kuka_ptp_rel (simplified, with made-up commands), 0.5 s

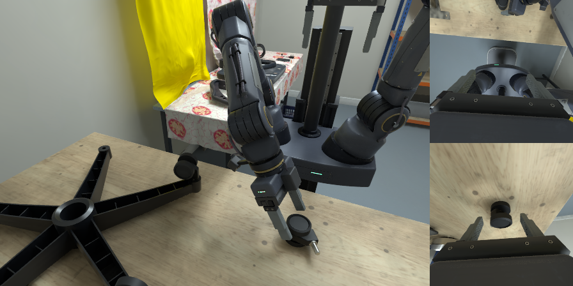R joints -18 43 0 83 11 48 108, 534 31 51, 6 50 -87, -99 13 0, 80. L joints -57 16 -7 67 -12 113 47, 308 31 361, 0 0 -100, 0 -100 0, 110. Torso joints 482. Camera 933 47 463, -77 -38 -52, -43 90 -1

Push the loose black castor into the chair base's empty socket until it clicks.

R: PTP_REL {A1 -0.38, A2 3.91, A3 0.14, A4 -0.41, A5 0.46, A6 -3.53, A7 -0.36}
